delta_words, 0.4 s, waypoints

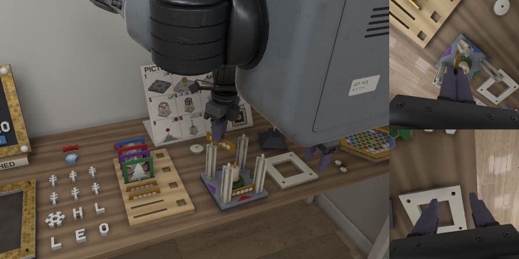R 407 683 848, 0 100 0, 38 0 -92, 56. L 76 539 776, -5 100 4, 62 0 78, 5. Base. Camera 749, 1 55 83, 100 -2 0

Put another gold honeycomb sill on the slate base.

R near 1 L right 105 down 7 away 40 tipaway 1 cw 29 tipleft 1 close 5 B500500500
